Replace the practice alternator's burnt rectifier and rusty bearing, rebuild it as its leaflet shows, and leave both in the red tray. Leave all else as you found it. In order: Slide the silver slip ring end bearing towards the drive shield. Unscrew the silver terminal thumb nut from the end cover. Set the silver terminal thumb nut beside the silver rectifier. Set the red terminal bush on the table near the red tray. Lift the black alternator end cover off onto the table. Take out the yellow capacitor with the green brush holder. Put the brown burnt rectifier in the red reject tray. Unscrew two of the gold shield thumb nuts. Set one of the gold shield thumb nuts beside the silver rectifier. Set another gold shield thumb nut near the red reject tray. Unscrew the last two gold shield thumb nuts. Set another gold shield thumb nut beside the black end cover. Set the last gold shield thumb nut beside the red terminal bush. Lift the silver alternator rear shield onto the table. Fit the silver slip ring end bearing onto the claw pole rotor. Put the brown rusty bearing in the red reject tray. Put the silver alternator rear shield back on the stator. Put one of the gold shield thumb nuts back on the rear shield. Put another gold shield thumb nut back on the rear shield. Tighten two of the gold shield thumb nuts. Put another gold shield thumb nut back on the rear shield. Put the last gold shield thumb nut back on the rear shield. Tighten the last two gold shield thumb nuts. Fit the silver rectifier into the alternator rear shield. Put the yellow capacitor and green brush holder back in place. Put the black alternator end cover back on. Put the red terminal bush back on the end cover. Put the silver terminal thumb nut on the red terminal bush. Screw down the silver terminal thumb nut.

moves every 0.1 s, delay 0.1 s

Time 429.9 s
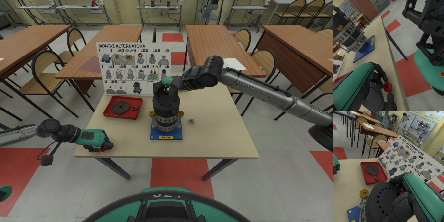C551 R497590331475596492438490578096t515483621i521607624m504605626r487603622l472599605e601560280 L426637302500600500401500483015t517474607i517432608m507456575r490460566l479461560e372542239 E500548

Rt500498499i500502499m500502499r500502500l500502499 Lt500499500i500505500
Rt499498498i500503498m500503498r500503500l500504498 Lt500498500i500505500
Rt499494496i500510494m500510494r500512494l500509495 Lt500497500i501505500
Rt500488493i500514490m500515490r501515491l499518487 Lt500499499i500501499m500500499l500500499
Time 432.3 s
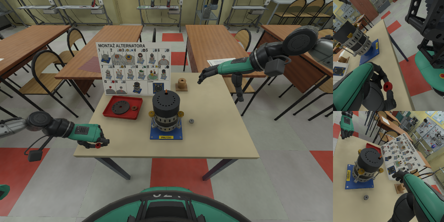C551 R549577331498600500419499559096t515469612i521623612m504624614r488624609l471621589e623543255 L426627302500600500401500483009t518470607i518438608m507455564r490458557l478459552e371537236 E500548

hold
hold
hold
Ri499499501m500499500
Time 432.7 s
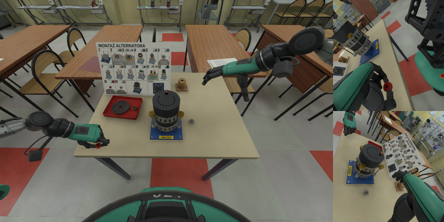C551 R552578331500600500418500558096t515469612i521623612m504624614r488624609l471621589e623543254 L426627302500600500401500483009t518470607i518438608m507455564r490458557l478459552e371537235 E500548

Rt500504503i498495504m500485503r500491504l500498502
Rt502510507i496489509m500445496r500456506l500483512
Rt502515509i495485510m501429476r501424483l505442513
Rt502514508i496486508m502441462r502430459l508423486
Rr502461453l507440458
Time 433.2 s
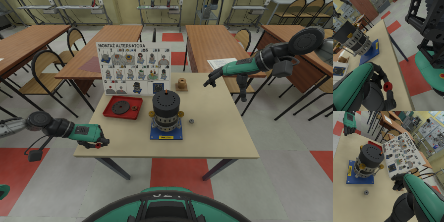C551 R552578331500600500418500558096t516478618i517615620m504572610r488579614l472598603e623543254 L426627302500600500401500483009t518470607i518438608m507455564r490458557l478459552e371537235 E500548

Rt499505502r501489472l503475459
Rm501498493r501499492
Rt498501500m501499495r500500498l500500495
Rr500500498l501500498
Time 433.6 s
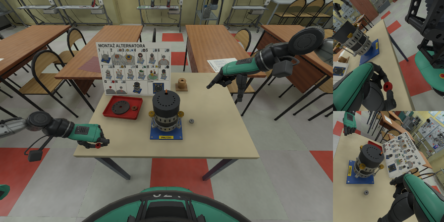C551 R551578331500600500418500558072t516487623i515604624m506545578r490540569l478539562e623543254 L426627302500600500401500483009t518470607i518438608m507455564r490458557l478459552e371537236 E500548

Rm500499498
Rr500500498
hold
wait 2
R495510502500502500500t500509502i499497501 L508489505
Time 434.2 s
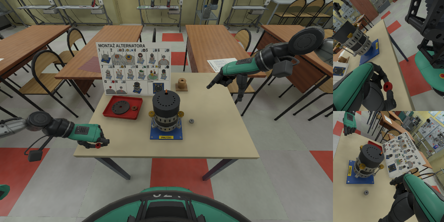C551 R551578331500600500418500558070t515488623i515604624m506543574r490540566l479539560e623543254 L426627302500600500401500483009t518470607i518438608m507455564r490458557l478459552e371537236 E500548

R489522504500503500500t500514502i499491501 L518477510
R484532505500504500500t500516501i500488501 L525468514
R482538506500505500500t500512500i500489500 L529463517
R480540507501505500500t500510500i500490500e493514511 L531460518
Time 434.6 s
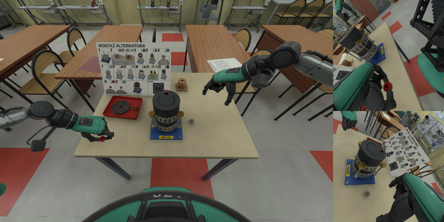C551 R546588333500600499421501562050t515503625i515593626m506543574r490540566l479539560e622546256 L434616306500600500401500483009t518470607i518438608m507455564r490458557l478459552e371538237 E500548

R480541507501505500500t500512500i500490500 L531460518e504506521
R480541506501506500500t500513500i500489500 L531460517
R480542506501506500500t500510500i500490500 L531460518
R482543505500505500500t500500499i500499500 L532461517
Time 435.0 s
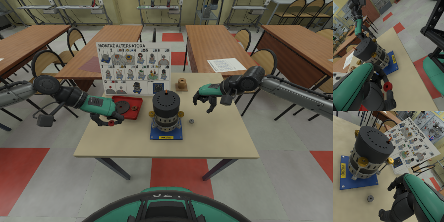C551 R538606336500600499427501568030t515517625i515580626m506543574r490540566l479539560e618553262 L448599314500600500401500483009t518470607i518438608m507455564r490458557l478459552e373541246 E500548

R486541505500504500500t501505499i501494499m500500498r500500498l500500498 L532461518
R492536503t500501500i500496500m500501500r500500499l500500499 L532462518
R497529501501501500500t500501500i500496499m500501500 L534464519e518501538
R500516500t500505499i500493499m500500498r500500498l500500499 L538470521e524500542
